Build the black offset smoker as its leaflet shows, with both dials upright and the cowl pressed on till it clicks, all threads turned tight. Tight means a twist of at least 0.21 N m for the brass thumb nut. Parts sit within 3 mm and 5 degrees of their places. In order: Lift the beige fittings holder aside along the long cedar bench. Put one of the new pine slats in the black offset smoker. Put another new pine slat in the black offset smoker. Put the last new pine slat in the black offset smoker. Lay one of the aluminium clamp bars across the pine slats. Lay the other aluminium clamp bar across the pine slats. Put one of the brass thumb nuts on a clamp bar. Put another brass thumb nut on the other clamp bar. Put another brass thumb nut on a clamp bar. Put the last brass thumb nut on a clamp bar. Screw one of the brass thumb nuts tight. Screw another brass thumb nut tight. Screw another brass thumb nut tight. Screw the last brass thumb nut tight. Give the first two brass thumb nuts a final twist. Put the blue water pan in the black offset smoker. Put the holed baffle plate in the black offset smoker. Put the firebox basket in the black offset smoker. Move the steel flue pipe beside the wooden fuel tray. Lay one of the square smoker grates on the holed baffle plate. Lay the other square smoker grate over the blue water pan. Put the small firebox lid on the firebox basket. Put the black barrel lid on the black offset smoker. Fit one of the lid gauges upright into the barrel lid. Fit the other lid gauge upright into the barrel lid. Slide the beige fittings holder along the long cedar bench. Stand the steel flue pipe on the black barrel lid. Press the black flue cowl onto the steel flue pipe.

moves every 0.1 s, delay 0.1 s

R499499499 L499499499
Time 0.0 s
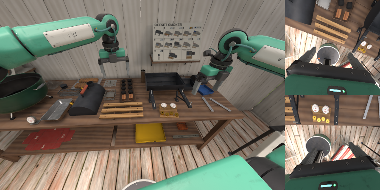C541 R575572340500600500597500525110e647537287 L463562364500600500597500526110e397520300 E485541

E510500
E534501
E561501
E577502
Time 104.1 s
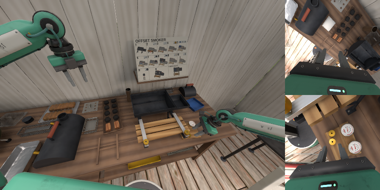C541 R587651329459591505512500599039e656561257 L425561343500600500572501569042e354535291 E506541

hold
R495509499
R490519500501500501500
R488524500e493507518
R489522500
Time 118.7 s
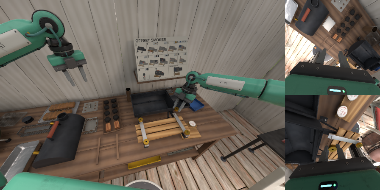C541 R556619351470591472568499427027e631549297 L425561343500600500572500569042e355535291 E506541

R501515499
R501511498
R501509498
hold
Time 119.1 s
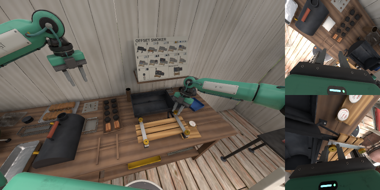C541 R556627351471591471568498427027e630553298 L425561343500600500572501569042e355535291 E506541

hold
R501499500
hold
R501499500500500500510 L503501499500498500496
L511508498500486500500
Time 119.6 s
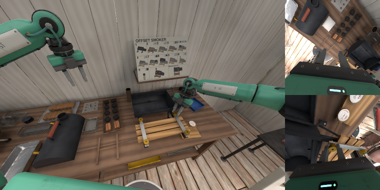C541 R556628351471591471568498427026e630554299 L425561343500600500572500569042e355535291 E506541

R501498498500499500500 L522517497500472500500
R502490494502495499500 L532525497500460500500
R503482488504489497500e501486498 L538530496500452500500e516494520
R506483475507475495500e503482496 L540532495501449500500e520492522
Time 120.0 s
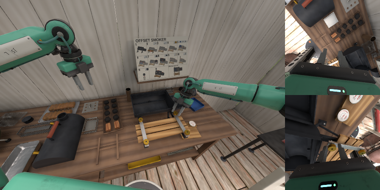C541 R556627350472591471570498429036e631553298 L433568342500600499542501591038e357535295 E506541

R510489462510462493500e506484492 L540531495501448500500e521494524
R511494458513456494500e510488487 L541532495500448500500e524497527
R510497459514455497500e514491484 L541532496500448500500e527496527
R509500459515455499500e518495479 L540532496501448500500e528496526
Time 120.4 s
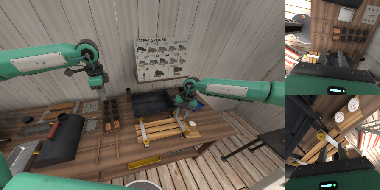C541 R560622337494597476595499470036e634546294 L451582341499600499468500595038e366532305 E506541

R508501460514456501500e520499475 L540532496501448500500e531497527
R506505463512462503500e520505475 L540532495500448499500e533499526
R504511469509471503500e517509478 L540532496501447499500
R502515481505484502500 L539532497501447500500
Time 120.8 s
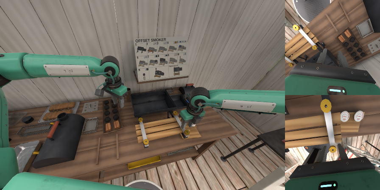C541 R563623321502600496595499533036e642545283 L468597340500600499411500545038e379530316 E506541

R500515493501494501500 L539532497500448500500
R499509499 L538531497500449500500
L536530497500452500500
L529524496501460500500e533504515
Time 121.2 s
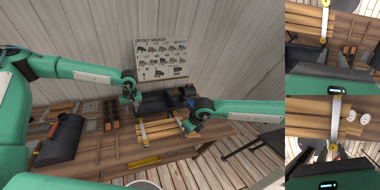C541 R563629316500600500588499547036e644549280 L485611339500600499404499470038e396532327 E506541

L521517496501470500500
L511508498501484499500
L503503499500495499500
R499499500
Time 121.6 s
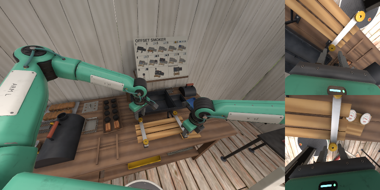C541 R563629316500600500589500546036e644549281 L495619338500600500427500432038e407533332 E506541

L499499499500500500500
hold
hold
hold
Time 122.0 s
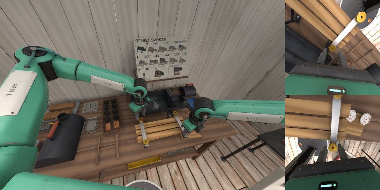C541 R563629316500600500589500546036e644549280 L495619338500600500427500432038e408533332 E506541

hold
R498499499
L499499499
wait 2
L500511499
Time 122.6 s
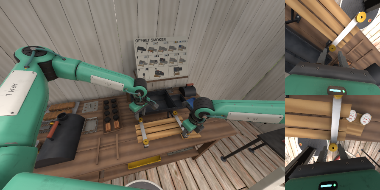C541 R563629316500600500589500546036e644549281 L495619338500600500427500432038e408533332 E506541

L501523499
L500524499
L499517499
L499509499
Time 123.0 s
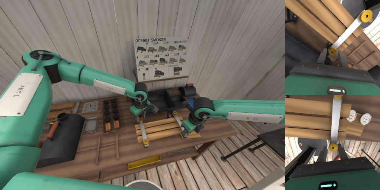C541 R563629316500600500589500546036e644549281 L495626338500600500427500432038e409538333 E506541

hold
hold
R499499499500500500464 L499499499500500499462
hold
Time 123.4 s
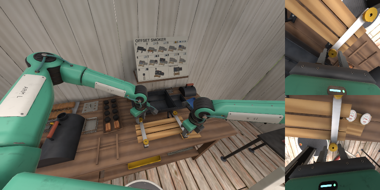C541 R563629316500600500589500546036e644549281 L495629338500600500427500432038e409539334 E506541

R499499499
hold
hold
hold
hold
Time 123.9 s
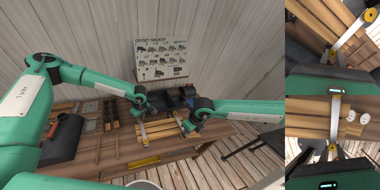C541 R563629316501600500589499546027e644548281 L495629338500600500427500432026e409539334 E506541

R497500498500504500500 L499500499501503500500
R497500498500523500500 L499500499501522500500
R497500498500543501500e501502501 L499500499501543500500e501501500
R497500499500552501500 L500500499501552499500
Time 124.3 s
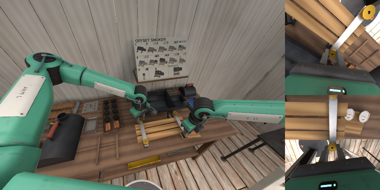C541 R563629316501600501594499533026e644549281 L495629338500600500419500442026e409540334 E506541

R498500499500555501500 L500500499500554499500
R498499499500556501500e499503501 L500500499501554499500
R499499499500555501500 L500500499501555499500
R500499498500555501500 L500500499500555499500
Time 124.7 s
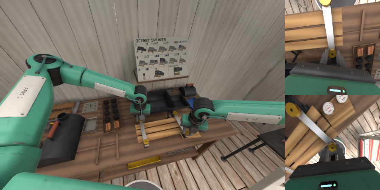C541 R563629316501600501585499447026e644550281 L495629338500600500403500526026e409541334 E506541

R500499498500555501500e501503499 L500500499500554499500e499503500
R501499498500555501500 L501500499500554499500
R501499497500555500500 L501500499500554499500
R501499497500555500500e500502500 L501499499500554498500
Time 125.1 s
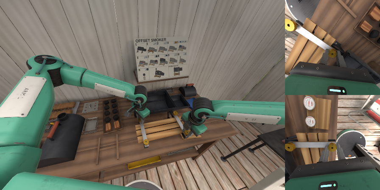C541 R563629316501600501530500405026e645551281 L495629338500600500444500583026e409542334 E506541

R501499496499555500500 L501499499500555498500e499505500
R501499495499555500500 L501499498500555499500
R501499494499555500500 L501499498500554499500
R501499494499555500500e501503500 L501499498500554499500e499503500
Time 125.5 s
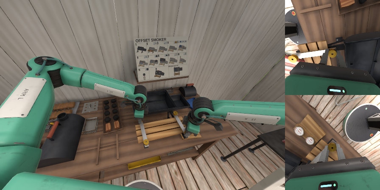C541 R563629316501600501451501413026e645552280 L495629338500600500521500598026e408543333 E506541

R501499493499554500500e500501500 L501499498500554499500
R500499493499554500500e502504499 L501499498500555499500
R500499492499555501500e500504499 L501499497500555499500
R499499492498555501500e500503500 L501499497500554499500
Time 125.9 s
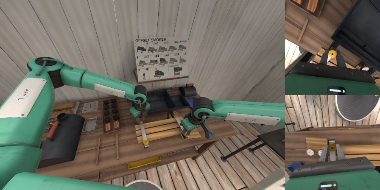C541 R563629317501600502401501486026e645553279 L495629338500600499590500544026e408543333 E506541

R499499492498555501500e500503500 L501499497500554499500
R498499492498554501500e501504500 L501499497500554499500
R497499492498554501500e500504501 L500499497500555499500
R497499493498554502500e500503500 L500499497499555499500
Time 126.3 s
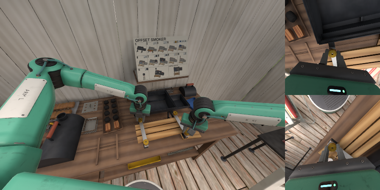C541 R563629317502600502416500554026e645554279 L495629338499600500597501476026e408544333 E506541

R496499493498555502500 L500499497499554499500
R496499493499555502500 L500499497500554499500
R496499494499551502500 L500499498500551499500
R495499494499532502500e499501502 L500499498499532499500e499500500
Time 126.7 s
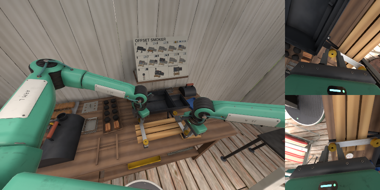C541 R563629316502600501482499598026e645556279 L495629338499600500550501413026e407545333 E506541

R495499495e498500502 L500499498499512499500
Re498499502
hold
R495499495499499501500
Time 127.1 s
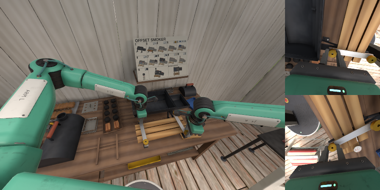C541 R563629316502600501511499599026e645556279 L495629338499600500523500403026e407545334 E506541

R495499495499499501510 L499499498500500499510
hold
R497499498 L499500498
hold
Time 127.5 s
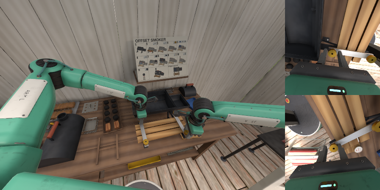C541 R563629316501600501510499599037e645556280 L495629338500600501522501402036e408545334 E506541

R500500500500496500500 L500500500499495500500
R500499499500477500500 L499499500500476500500
R500499499499456500500 L499499499501456500500
R499499499499446500500 L499499498501446500500
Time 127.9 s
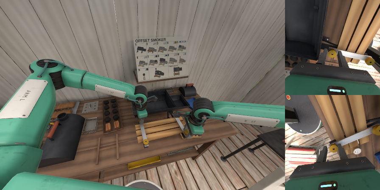C541 R563629316501600500496500600036e645556280 L495629338500600500537500407036e408545334 E506541

R499499499500444499500e498496504 L499499499500444500500e501499500
R499499499501443499500 L499499500500444500500
R499499499500443499500 L499499500501444500500
R500499499499444499500e498496504 L499499499501444500500e501498500
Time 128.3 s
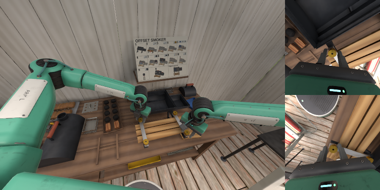C541 R563629316502600500424501565036e645555280 L495629338500600500593501463036e408545334 E506541

R500499499500444500500 L499500499500444500500
R500499499500444500500 L500499499500444500500
R500499499500444499500e497496503 L500499499501443500500
R499499500500444499500 L499499499501443500500
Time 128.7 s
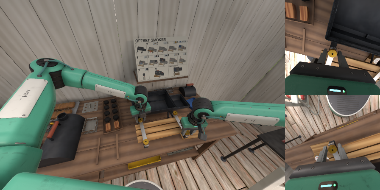C541 R563629316503600500401503488036e645554281 L495629338499600500590501544036e408544334 E506541

R499499499500444500500 L499500499501444500500e500497500
R499500499499444500500e500498500 L499500499501444500500
R499499499500443499500 L499499499501444500500
R499498500500443499500e500495501 L499498499500444500500
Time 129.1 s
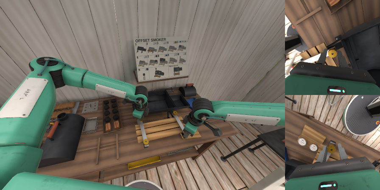C541 R563629316503600501443503418036e644552281 L495629338498600501528500596036e409543334 E506541

R499499499500444499500 L499499499500444500500
R499499499499444499500e500496501 L499499499501443500500
R499500499499444500500 L499500498501443500500
R499499500500444500500e499496500 L499499499501444500500e503499500
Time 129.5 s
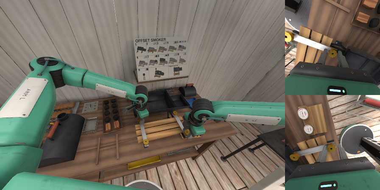C541 R563629316503600502523502403036e644551281 L495629338498600500447499585036e409543334 E506541

R499499499500444499500 L499500499501444500500
R499498499500443499500 L500499499501444500500e502497500
R499499499500443500500 L500499499500444500500
R500500499500444500500e499495500 L500499499500444500500
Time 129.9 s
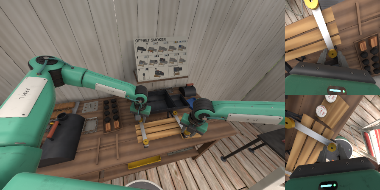C541 R563629316501600503588500452036e644549281 L495629338499600500402499518036e409542334 E506541

R500500499500444499500 L499499499501443500500
R499499499500444499500 L499499499501444500500
R499499499499448499500 L499500499500448500500e503498500
R499499499500467499500 L499499499500467500500
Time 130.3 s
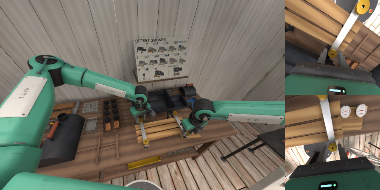C541 R563629316500600502595499532036e644548280 L495629338499600500421499439036e409541334 E506541

L499499499500487500500
R499499499500498500500 L499499499
R499499499500500500464 L499499499500500500464
hold
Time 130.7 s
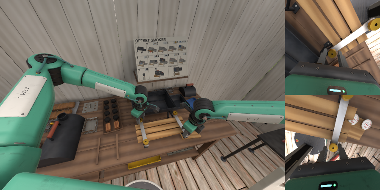C541 R563629316500600501581499559036e644548281 L495629338500600499443499418036e409540334 E506541

R499499499500500500500
R497499497
R497499497500504500500 L499499499500504500500
R497499497500523501500 L499499499500524500500
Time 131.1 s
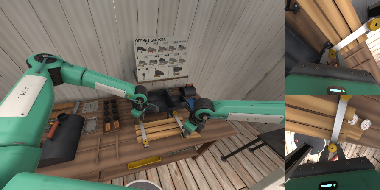C541 R563629316501600502581498559027e644548280 L495629338499600499442499418026e409540334 E506541

R497499497500544501500e498501502 L499499499500545500500
R497499498500554501500 L499499499500554500500
R498499498500557501500 L499499499499556500500e501503501
R498499498500557501500 L499499499499556500500
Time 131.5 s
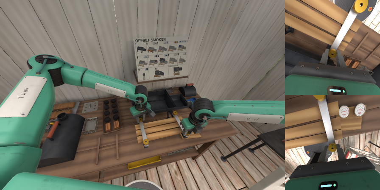C541 R563629316501600502600499499027e644548281 L495629338499600500405499470026e409541334 E506541

R499499498500557501500e500502501 L499499499499556500500
R499499498501557501500 L500499499499556500500
R500499498501557501500 L500499499499556500500e501503501
R500499497501557501500 L500499499499557500500
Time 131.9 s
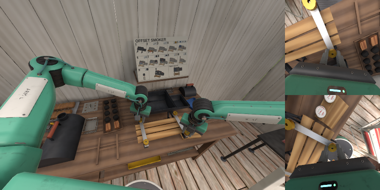C541 R563629316502600502574500433027e644550281 L495629338498600500409498541026e409543334 E506541

R500499497501557501500e500503500 L500499499499557499500e500501500
R501499497500558501500 L500499499499556499500
R501499496500558501500 L500499499499556500500
R500499496500557500500e499503502 L500499499499556500500
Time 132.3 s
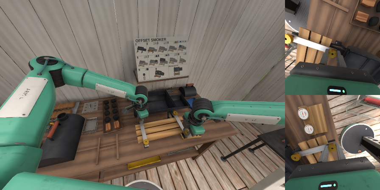C541 R563629316502600502499502400027e644551281 L495629338498600501469499595026e409543334 E506541

R500499495500557500500e499501502 L501499499499556499500
R500499495500557500500e500501501 L501499498499557499500
R499499495500557500500e499503502 L501499498499557500500
R499499495500557501500e500504500 L501499498499556500500
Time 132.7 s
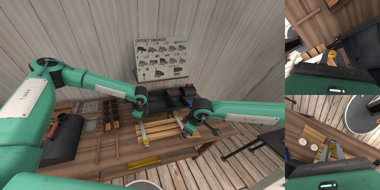C541 R563629316503600502419503442026e644552281 L495629338499600502559500581026e409544334 E506541

R499499495500557501500e501504500 L501499498499556500500e499501500
R499499494499557501500e500504500 L501499498499557500500
R499499494499557501500e500504500 L500499498499557500500
R498499494499557501500e500505500 L500499498499556500500
